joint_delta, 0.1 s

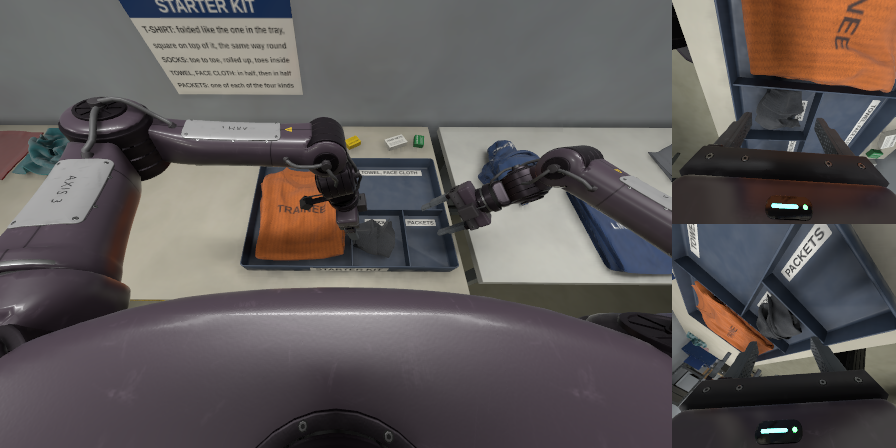R joints 36 77 -52 101 -63 23 -28, 413 -277 156, 1 63 -78, -66 -58 -48, 75. L joints 83 18 -99 103 -67 -13 84, 409 -51 162, 9 -23 -97, 100 3 9, 91. Torso joints 840. Base. Head 0 63. Camera 119 -2 710, 45 0 -89, 0 -100 0

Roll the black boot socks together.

R493512498491519536413500 L497477495471496507492500 B500500500 E500500
